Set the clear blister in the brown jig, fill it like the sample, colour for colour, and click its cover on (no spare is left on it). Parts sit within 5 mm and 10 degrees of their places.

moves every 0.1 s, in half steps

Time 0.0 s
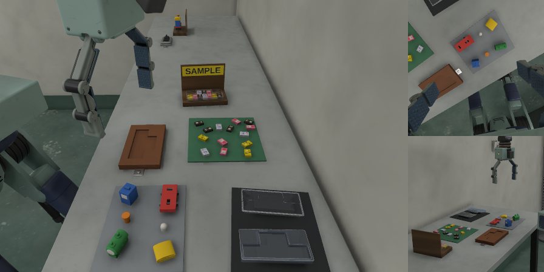C537 R469558341500600500469500405138e392450363

R500500500500500500460
R512508496500498500460
R531520488500494500460
R555534479500492500460
R571544474500492500460
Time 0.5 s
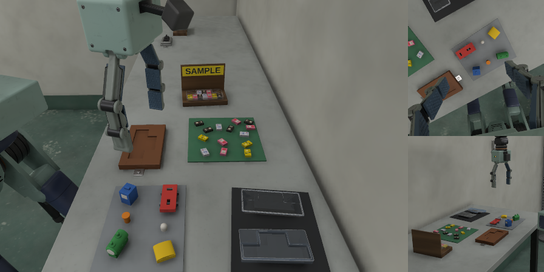C537 R477563338499600500474500404099e400453361

R579548470500492500463
R583550469499492498500
R583550469500492497500
R580550469500492497500
R580550469499492498500
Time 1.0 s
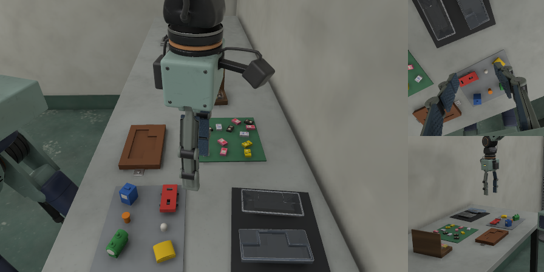C537 R499577329499600501481500402069e423465354

R583550472499490498500
R584550471500490497500
R582550468500492497500
R580552469499492496500
R582554471497492497500
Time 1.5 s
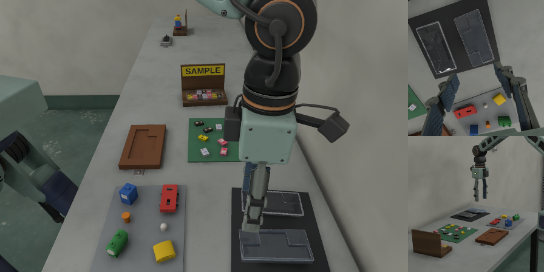C537 R521591321499600500489500401070e442485347

R571554474499492498500
R556554481500492497500
R536546487500492497500
R516532495499492498500
R504518499497494497500
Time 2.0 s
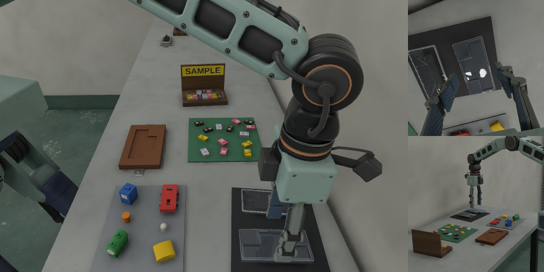C537 R531603317499600500497500400070e452505343

hold
R500500500
hold
hold
R500506500
R500516500
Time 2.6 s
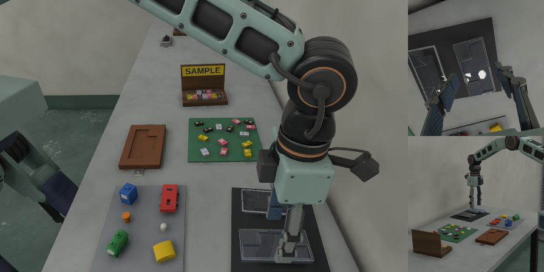C537 R531603317500600500497500400069e452505343

R500524500501498502500
R499524498
R499520498
R498514501
hold
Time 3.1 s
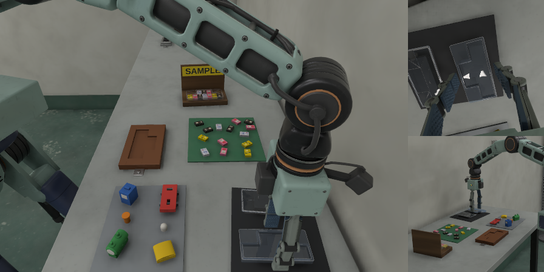C537 R531609317499600500498500400070e453508342

R501502502
R502500499500500500488
hold
hold
hold
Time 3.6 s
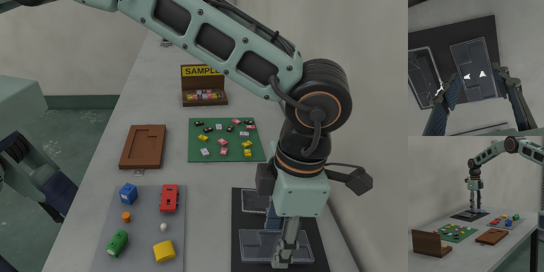C537 R531609317499600500498500400059e453508342

hold
R498490501
R497472503
R485460517499508498500
R464462539500520500500
R447472555500528500500
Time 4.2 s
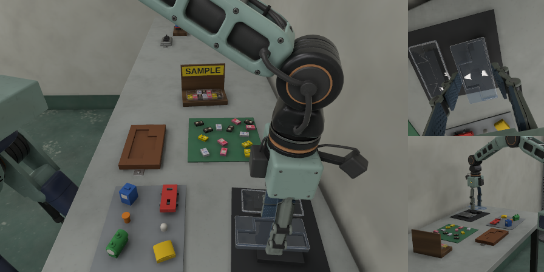C537 R528602321500600500491500400059e450498345

R440486563500532500500
R439496564501534502500
R439500564501536502500
R439500564501536502500
R437500566501536502500
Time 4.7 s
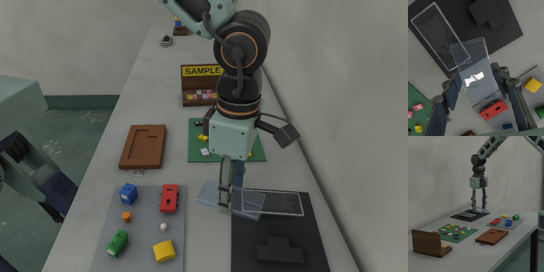C537 R511601338501600500460500408059e441481357

R439500564501534502500
R439500564501534502500
R440500566501534502500
R440502566500536503500
R439500564500536503500
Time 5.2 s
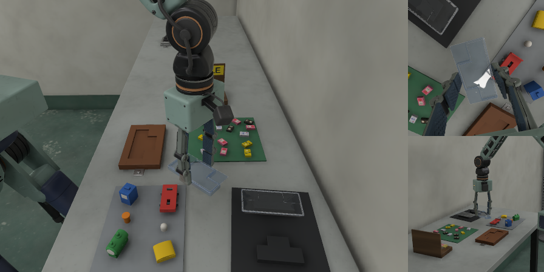C537 R495601356500600500432500427059e432470368

R439500564501536502500
R439500564500536500500
R439502564500534500500
R439500567501534502500
R439500564501536502500
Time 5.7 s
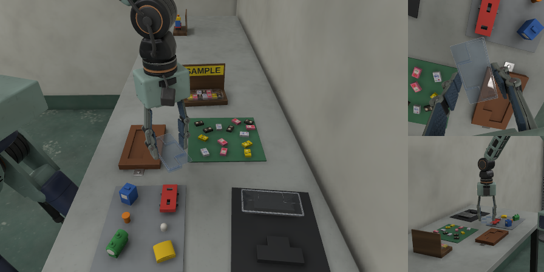C537 R478601374501600500412501453059e421463379

R439502564501536502500
R439502564501536502500
R443506561501536502500
R450516553501534502500
R465522536501530502500
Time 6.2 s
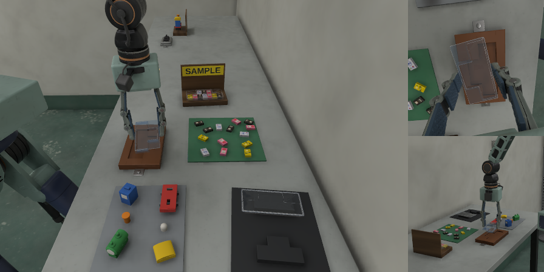C537 R463603390500600500401500485059e413460388

R485522517500526500500
R497516503500518500500
hold
hold
hold
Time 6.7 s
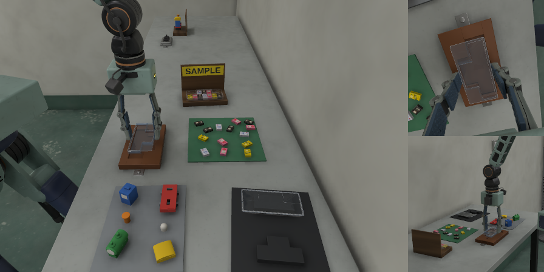C537 R461606392500600500400500499059e414462391

R500506500
R500512500
R499514498500498500500
R499514498
R500512500
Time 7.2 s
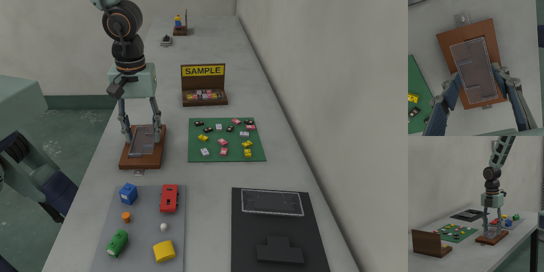C537 R460609392500600500400500498059e416463391

R500508500500500500509
R500504500
hold
hold
hold
hold
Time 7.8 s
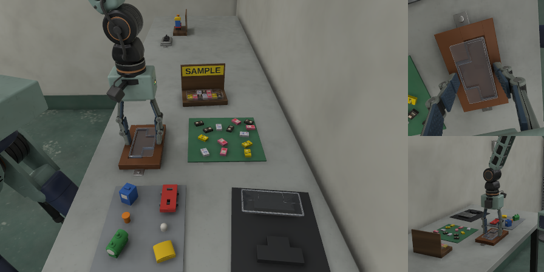C537 R460610392500600500400500498068e417463391

R501486502
R504472502500498500500
R508468507500488500500
R515474509498476501460
R520482515498468501460
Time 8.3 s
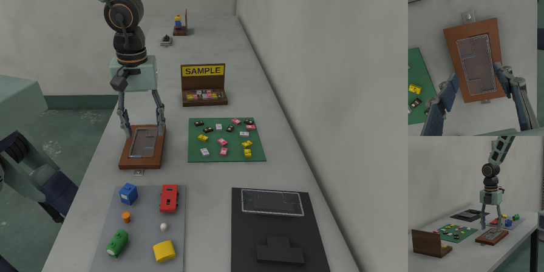C537 R462604393500600500401500489067e413461390

R524486517500464500460
R525492518500462500463
R526494520500462500500
R527496522500462500500
R526498520500462500500
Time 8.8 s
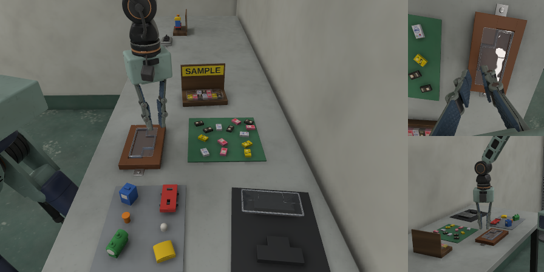C537 R469601399500600500411500455021e415462390

R528500519500460500500
R528500519500460500500
R526500520500462500500
R527500522502462499500
R529500520502462499500
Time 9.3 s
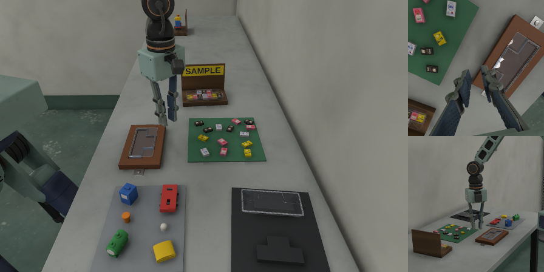C537 R477602404500600500433500425021e420465390

R528498519500462500500
R526500520500462500500
R526500520500462500500
R528500519500460500500
R526500520502462499500
